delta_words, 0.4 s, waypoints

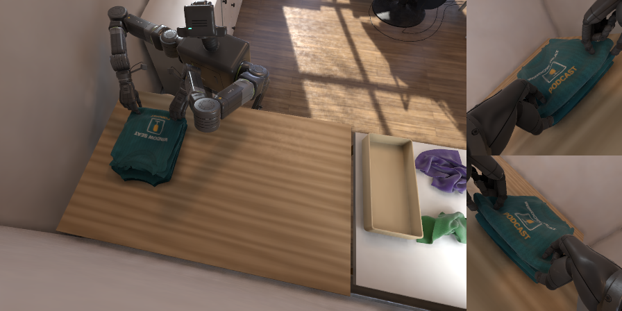R -477 987 688, 8 99 -13, 9 -14 -99, 18, tips 15 24 124, 15 70 126, 7 44 73, -10 41 62, -21 39 59. L -281 987 647, -13 99 -9, 48 14 87, 18, tips 15 -24 124, 15 -70 125, 6 -44 73, -10 -40 65, -21 -39 59. Base. Camera 1070, -1 92 40, 100 1 0

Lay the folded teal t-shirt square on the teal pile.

R up 1 close 1t500501500i500499500m499500501r500499503l500500501 L right 0 close 1t500500500i500501500m500500501r500500500l500500501 B500500500
